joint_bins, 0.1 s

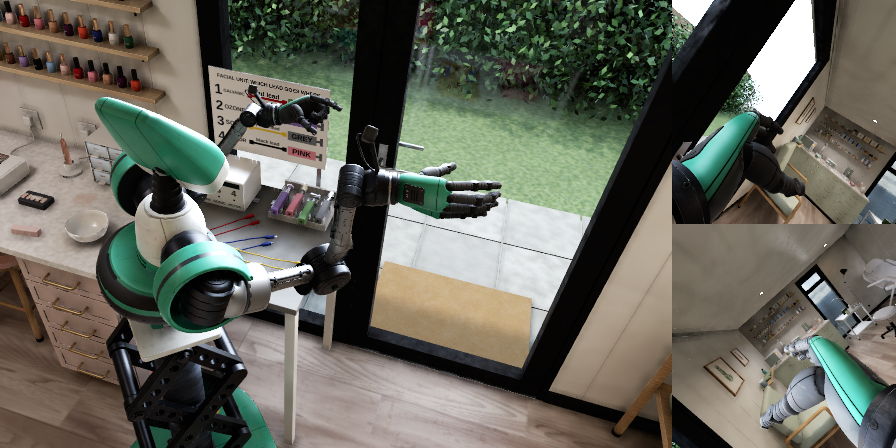R joints 73 -6 16 118 -33 -82 59, 487 -396 705, 100 0 -5, 1 -98 22, 96, tips 15 -12 123, 21 106 124, 4 106 125, -13 107 122, -28 104 102. L joints 26 34 8 126 69 -47 61, 492 168 523, 33 -94 -7, -89 -28 -36, 57, tips 15 3 125, 15 -95 126, 6 -43 74, -10 -40 66, -21 -39 60. Torso joints 331. Base. Camera -165 -1000 1294, 40 65 -65, 88 -48 6

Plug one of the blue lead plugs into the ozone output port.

128 128 128 128 128 128 128 255 128 128 128 128 128 128 128 128 128 128 128 128 128 128 128 115 128 133 137 112 121 141 114 128 125 124 128 130 125 128 128 128 128 128 128 128 128 128 128 128 128 128
